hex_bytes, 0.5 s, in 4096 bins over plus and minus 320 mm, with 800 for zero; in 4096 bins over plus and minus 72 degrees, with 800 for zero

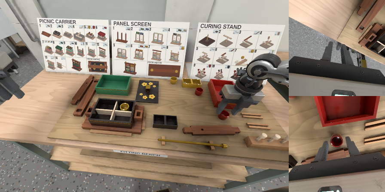R 334 396 296, 0 100 0, 99 0 -10, 49. L -395 257 255, 1 100 -1, 98 0 18, 24. Base. Head -10 46. Camera 451, 0 72 69, 100 0 0

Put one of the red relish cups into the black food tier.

8017FC86C800800800B4E800800800800800800C7A800800800800800
